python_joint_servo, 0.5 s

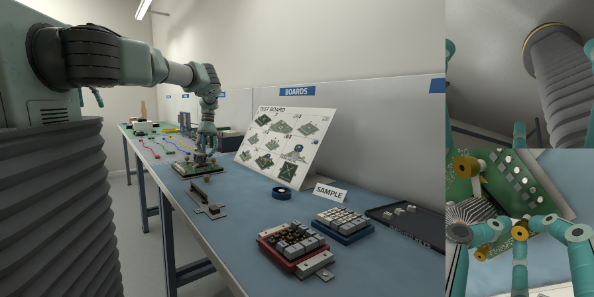R joints 90 35 -116 45 -97 105 -164, 562 -379 53, -28 8 -96, 70 -67 -26, 23, tips 0 -19 146, 17 10 146, -16 10 146. L joints 108 27 -87 106 -112 118 -50, 444 90 283, 0 0 -100, 0 -100 0, 142, tips 0 82 147, 71 -41 147, -71 -41 147. Torso joints 377. Base. Camera -410 -476 300, 97 2 -22, 1 -100 -1
right.servo_j([1.563, 0.605, -2.033, 0.787, -1.700, 1.832, -2.868])
right.gripper.move(0.023)
right.move_thumb(0.000, -0.019, 0.146)
right.move_index(0.017, 0.010, 0.146)
right.move_middle(-0.016, 0.010, 0.146)
left.servo_j([1.883, 0.476, -1.526, 1.850, -1.948, 2.058, -0.867])
left.gripper.move(0.142)
left.move_thumb(0.000, 0.082, 0.147)
left.move_index(0.071, -0.041, 0.147)
left.move_middle(-0.071, -0.041, 0.147)
torso.move(0.377)
base.move(0.000, 0.000, 0.000)

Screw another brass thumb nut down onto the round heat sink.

right.servo_j([1.552, 0.601, -2.018, 0.777, -1.713, 1.830, -2.366])
right.gripper.move(0.003)
right.move_thumb(0.000, -0.012, 0.144)
right.move_index(0.009, 0.005, 0.143)
right.move_middle(-0.009, 0.005, 0.144)
left.servo_j([1.882, 0.476, -1.527, 1.849, -1.948, 2.058, -0.868])
